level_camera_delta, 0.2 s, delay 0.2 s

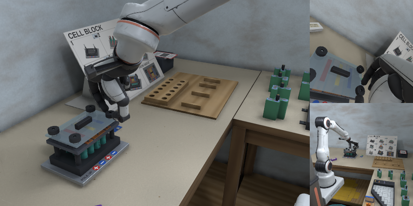R -113 368 678, 7 99 11, -65 -4 76, 15, tips 24 41 154, 24 93 156, 9 61 105, -14 57 94, -30 55 84. Base. Camera 469, 0 44 90, 100 0 0

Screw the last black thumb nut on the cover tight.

R499502499500501500493t500503500i501493500m500500500r500500500l500500500 B500500500
